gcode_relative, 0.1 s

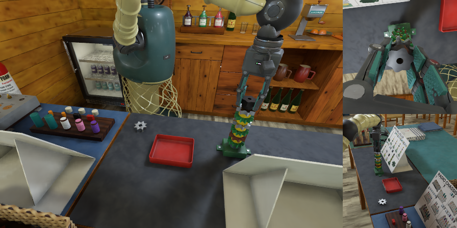R 924 -292 228, 0 -1 -100, -96 -26 0, 37. Camera 1096 -759 500, -60 53 -60, 66 75 0

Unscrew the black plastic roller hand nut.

G91 G1 X0.0 Y0.0 Z0.0 A-0.2 B-0.4 C11.9 S27.2
